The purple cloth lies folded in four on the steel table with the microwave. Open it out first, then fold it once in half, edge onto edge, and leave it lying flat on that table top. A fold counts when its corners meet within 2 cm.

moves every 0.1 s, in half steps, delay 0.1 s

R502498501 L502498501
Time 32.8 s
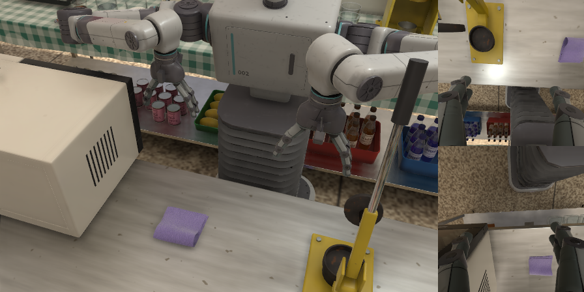C541 R469660479500600500595500468126t500425646i512574647m488574647e398624534 L552640401500600500405500532126t500575645i512426647m488426647e641596427

Re499492502
Re500482503
Re499474507
Re499474507
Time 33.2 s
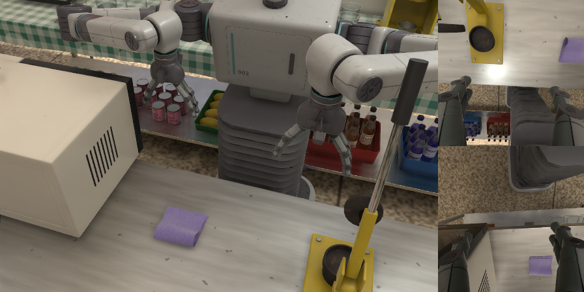C541 R469660478500600500595500468126t500425646i512574647m488574647e398622535 L552640401500600500405500532126t500575645i512426647m488426647e641596427

Re501474506
Re501476506
Re501478506
Re501472508
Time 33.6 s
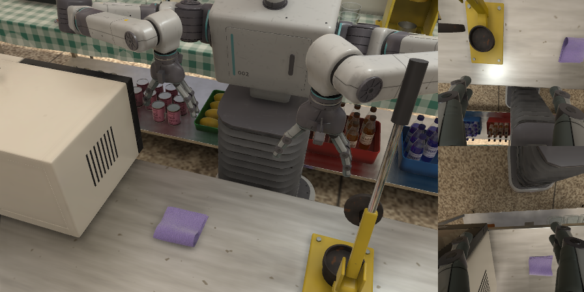C541 R469660478500600500595500468126t500425646i512574647m488574647e398617537 L552640401500600500405500532126t500575645i512426647m488426647e641597427

Re501470508
Re504474508
Re505476504 Le498502499
Re506474502
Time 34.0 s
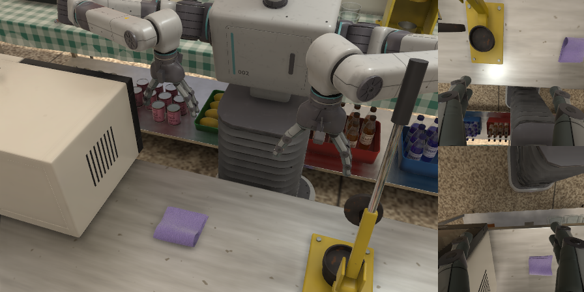C541 R469660479500600500595500468126t500425646i512574647m488574647e398611539 L552640401500600500405500532126t500575645i512426647m488426647e641596427

Re505470507
Re505472507
Re505472507
Re506470505
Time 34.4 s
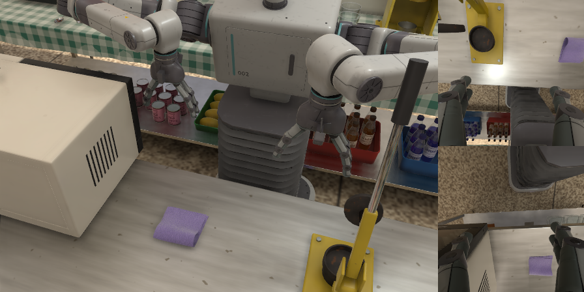C541 R469660478500600500595500468126t500425646i512574647m488574647e399606541 L552640401500600500405500532126t500575645i512426647m488426647e641596427

Re508466506
Re509468505
Re509470505
hold
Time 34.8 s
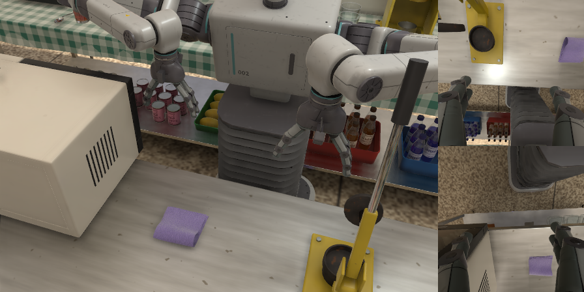C541 R469660479500600500595500468126t500425646i512574647m488574647e401599543 L552640401500600500405500532126t500575645i512426647m488426647e641596427

hold
hold
R522498495t500504500i500496500m500496500 L497498510499502504500t500495500i500505500m500505500
R544498483t500510500i500490500m500490500e511468440 L491500518498506509500t500490500i500510500m500510500
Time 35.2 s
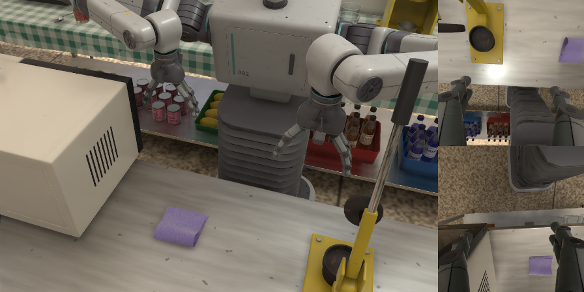C541 R470660478500600500595500468126t500425646i512574647m488574647e401597543 L552640401500600500405500532126t500575645i512426647m488426647e641596427

R557500466t500512500i500489500m500489500e517470411 L486504524497510513500t500488500i500512500m500512500
R558506449t500510499i500489499m500489499e520472401 L481506531495514519500t500490500i500511500m500511500
R540514433498498499500t500508499i500489499m500489499e527474407 L480506532494518523500t500492500i500511500m500511500
R524518425t500506500i500489500m500489500 L480504532495520526500t500494500i500511500m500511500
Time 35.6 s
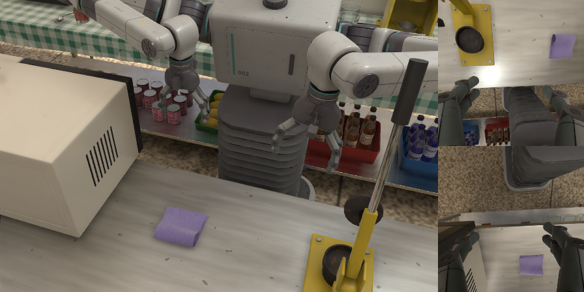C541 R481661470500600501595500468105t500438646i512560647m488560647e405591528 L548641406489599498409491540104t500562646i512440647m488440647e644598428

R508520422t500506500i500488500m500488500 L481506531496520528500t500494500i500511500m500511500
R502520423t500506500i500487500m500487500 L482504529493520528500t500494500i500511500m500511500
R498520425t500507500i500488500m500488500 L483506528493522528500t500493500i500511500m500511500
R499518430t500508500i500488500m500488500 L483504525493522528500t500492500i500511500m500511500
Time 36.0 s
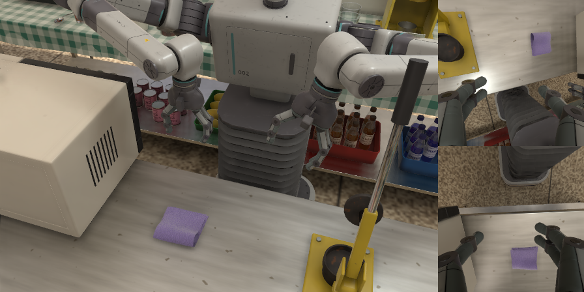C541 R483666453500600500595500469083t500446645i512546646m488546646e410588513 L543643412470595496419476554084t500554646i512453647m488453647e651603431

R499516433t500509500i500488500m500488500e523500452 L485506522496520528500t500492500i500512500m500512500
R499518433498498499500t500509500i500495500m500495500e524500453 L484506520496520528500t500491500i500512500m500512500
R500518436t500509500i500495500m500495500e522510453 L484508518493520528500t500491500i500512500m500512500
R500520442t500509500i500497500m500497500e520514455 L483510515493520528500t500491500i500505500m500505500
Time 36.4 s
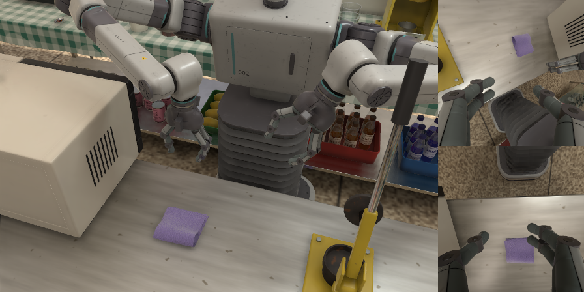C541 R483670439501600500595500469062t500456646i512535647m488535647e415588503 L540645416451587499434464566061t500545646i512466647m488466647e658609434

R499522443t500507500i500499500m500499500 L482512514493522528500t500490500i500505500m500505500
R498524448t500508499i500493499m500493499 L483510512495520526500t500488500
R498528450t500502500i500499500m500499500 L484512513496520528500t500497499i500505499m500505499
R500530454t500502500i500498500m500498500 L483512512496520528500t500487497i500511497m500511497
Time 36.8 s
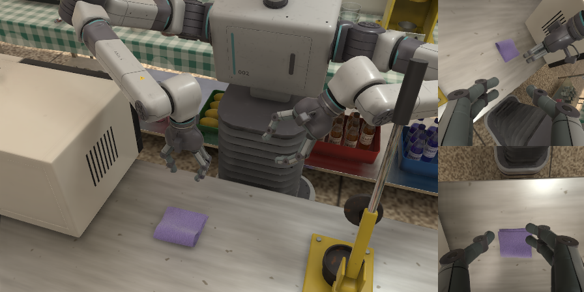C541 R482676427501600500595499469049t500465645i512531646m488531646e419591494 L536647418436576503452456576043t500533646i512472647m488472647e663615438

R500534454t500513498i500492499m500492499 L483512512493522528500t500496500i500500499m500500499
R501534457t500503500i500501500m500501500 L483510512493522528500t500491498i500504499m500504499
R498532460498498499500 L484510510495520526500t500502501i500495501m500495501
R498528463t500495501 L484508510496518525500i500496501m500496501
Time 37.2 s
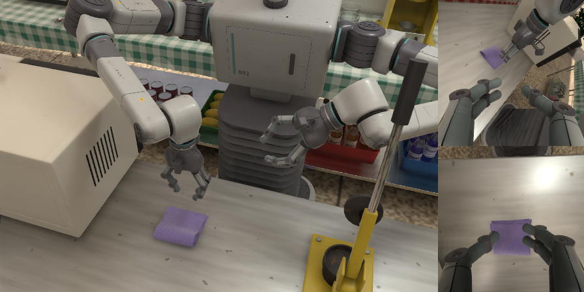C541 R483683417501600500595499470039t500471645i512528646m488528646e423595486 L532650420423563512474452584031t500525644i512477645m488477645e666622440

R499522472 L488506509495514519500
R499512482 L492504507497508513500
R499504492 L496500505498504509500
hold
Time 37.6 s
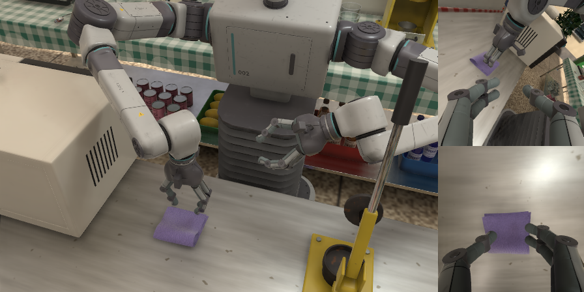C541 R483688411501600500595499470046t500468645i512531646m488531646e426599482 L530651421417553517487452587037t500528645i512473646m488473646e667626441

hold
R499498504
hold
hold
R499494504 L496496505
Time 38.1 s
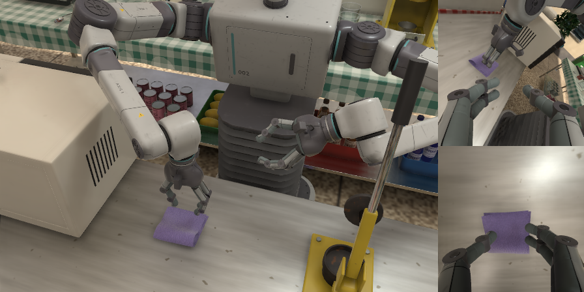C541 R483688411501600500595499470047t500467645i512531646m488531646e426599482 L530651421417552517488452587038t500528645i512473646m488473646e668627442

L498494506
hold
hold
hold
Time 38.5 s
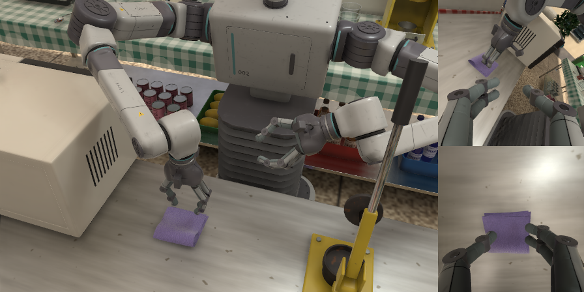C541 R483687411501600500595499470047t500467645i512531646m488531646e426599482 L529651422417552517488452587038t500528645i512473646m488473646e668627442

R496516499500502500500
R494534498
R494542498500502500500 L498498503
R495536496
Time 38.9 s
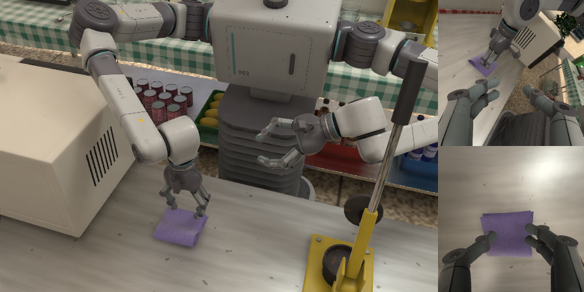C541 R482692411501600500595499469047t500467645i512531646m488531646e426601481 L529651422417552517488452587038t500528645i512473646m488473646e668627442

R496528499497502500500
R499522502
R499510504
R499502502500500500500
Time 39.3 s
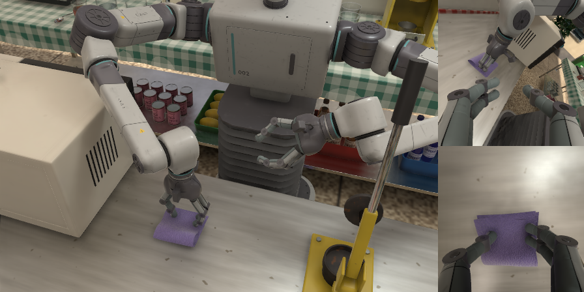C541 R482698410501600499595499468047t500467645i512531646m488531646e427604480 L529651422417552517488452587038t500528645i512473646m488473646e667627442

R499498502
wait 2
R500500503
hold
R500502503
hold
R499502502
Rm500501501
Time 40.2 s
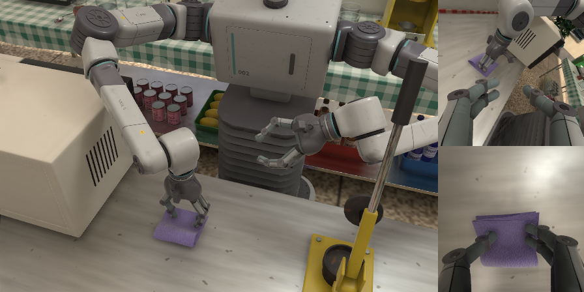C541 R482699410501600499595499468047t500467645i512531646m488531646e427604479 L529651422417552517488452587038t500528645i512473646m488473646e667627442

hold
Rt500502500i500498500m500498500
R500504503t500505500i500496500m500495500
hold
R498502503t500505500i500496500m500495500
Rt500505500i500496500m500495500
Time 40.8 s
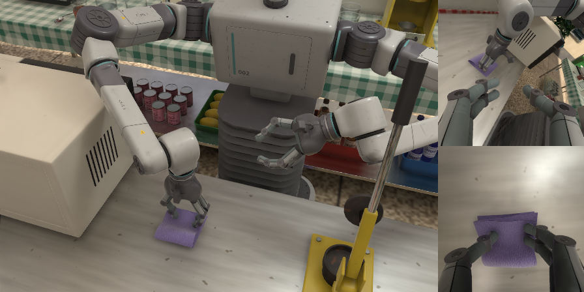C541 R482699410501600499595499468040t500471645i512528646m488528646e427604479 L529651422417552517488452587038t500528645i512473646m488473646e667627442

Rt500505500i500496500m500495500
Rt500505500i500496500m500495500
Rt500505500i500496500m500495500
Rt500505500i500496500m500495500
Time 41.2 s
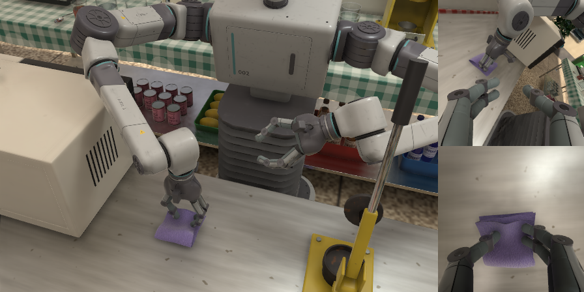C541 R481699410501600499595499468034t500474646i512525646m488525647e427604479 L529651422417552517488452587038t500528645i512473646m488473646e667627442

Rt500506500i500496500m500495500
Rt500501500i500496501m500494500
Ri500496500
Ri500495500m500494499
Ri500494499m500493499
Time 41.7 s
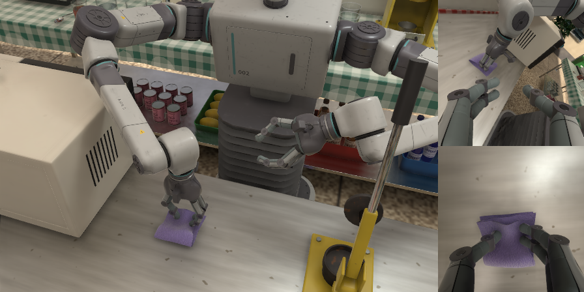C541 R482698410501600499595499468029t500475646i512521647m488521647e427604479 L529651422417552517488452587038t500528645i512473646m488473646e667627442

hold
R499502504i500495500m500494500
Ri500495500m500494499
Ri500495500m500493499
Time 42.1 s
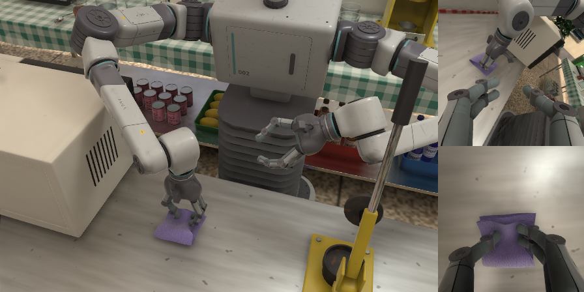C541 R482698410501600499595499468025t500474646i512516647m488518647e427604479 L529651422417552517488452587038t500528645i512473646m488473646e667627442

R498504503i500495500m500493499
Ri500495500
Ri500494499m500498499
Ri500493499
Ri500493499
R498502503t500504499i500497499m500497499
Rt500507498i500495498m500495499
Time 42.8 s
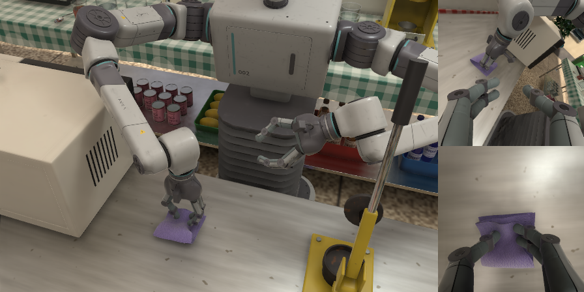C541 R482698410501600499595499468023t500473646i512511648m488515647e427604479 L529651422417552517488452587038t500528645i512473646m488473646e667627442

R498504503t500509497i500494497m500493498
hold
Rt500506498i500495498
Rm500497499
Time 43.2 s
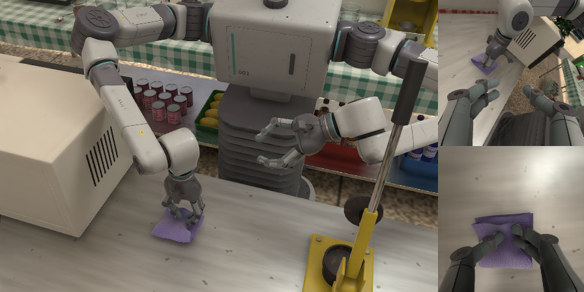C541 R482699410501600499595499468011t500481644i512507645m488510645e427605479 L529651422417552517488452587038t500528645i512473646m488473646e667627442

R499502504
Rt500502500m500498500
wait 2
R499486502t500505499i500496499m500495499
R498474503t500506498
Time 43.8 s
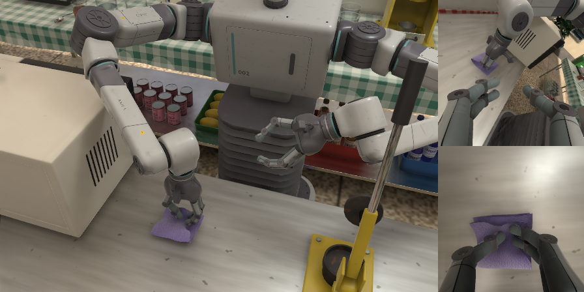C541 R482699410501600499595499468008t500482644i512505645m488509645e427605479 L529651422417552517488452587038t500528645i512473646m488473646e667627442

R500464503i500495499
R502458504t500504499i500496499m500496499
R506440502
R504438501t500498503i500501502m500500502
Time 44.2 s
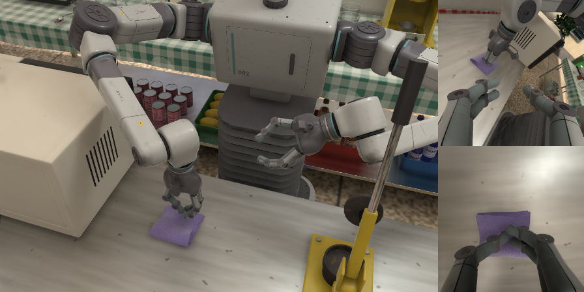C541 R482692410501600499595499468000t500488642i512500644m488504644e426602481 L529651422417552517488452587038t500528645i512473646m488473646e667627442

R504462501i500504503
R500490503t500499503m500501502
Rt500502501
R499498502i500507500m500505500
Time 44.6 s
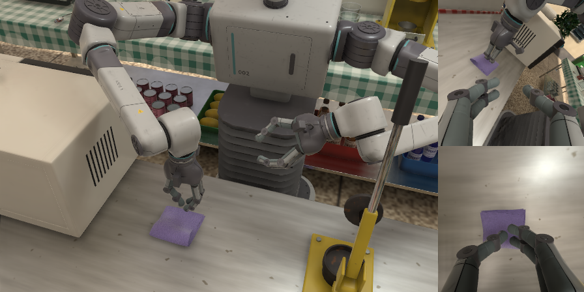C541 R483685410501600499595499468000t500486645i512503646m488504646e426599482 L529651422417552517488452587038t500528645i512473646m488473646e667627442

R498504503500502500500t500496500i500513500m500512500
R495514503500504500500t500489500i500517500m500517500
R490522503500506500500t500484500i500519500m500519500
R488526503500506500500t500483500i500518500m500518500
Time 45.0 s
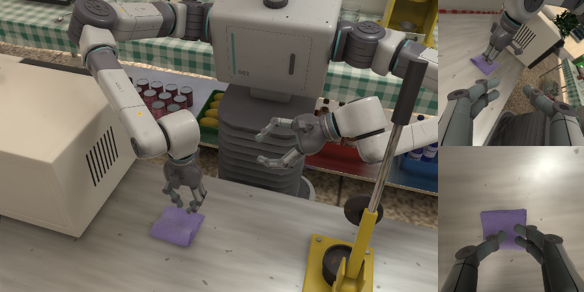C541 R482687410501600499594499467018t500481645i512516646m488516646e426599482 L529651422417552517488452587038t500528645i512473646m488473646e667627442

R488524503500506500500i500513500
R490524503t500494500
R492522501500504500500
R493522502500504500500
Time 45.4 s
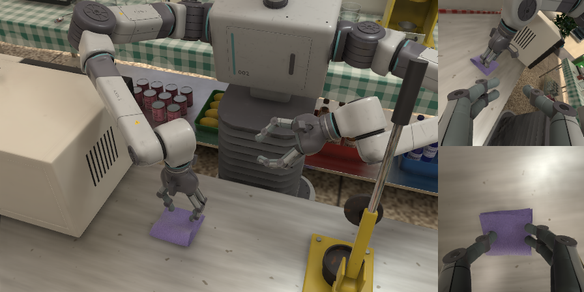C541 R480693410501600500593499463046t500468645i512531646m488531646e425602481 L529651422417552517488452587038t500528645i512473646m488473646e667627442

R495518503500504500500
R498516503
R499510502
hold
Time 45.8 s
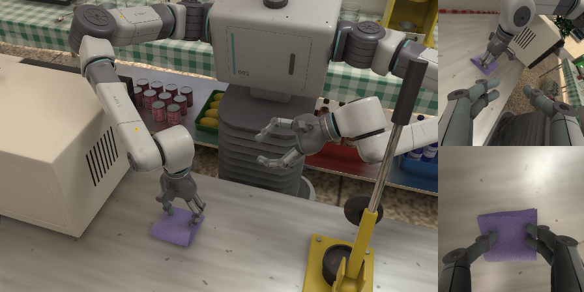C541 R479697410501600500592499461047t500468645i512531646m488531646e425604481 L529651422417552517488452587038t500528645i512473646m488473646e667627442

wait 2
R500498503
R500502503
R499504502
R498504503
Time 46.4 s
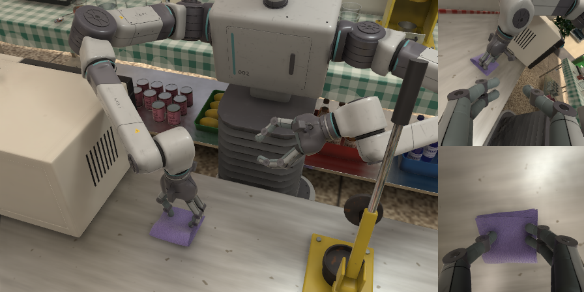C541 R479698410501600500592499461047t500468645i512531646m488531646e425605481 L529651422417552517488452587038t500528645i512473646m488473646e667627442

R498504503
R500504503
R500504503
Rt500501500
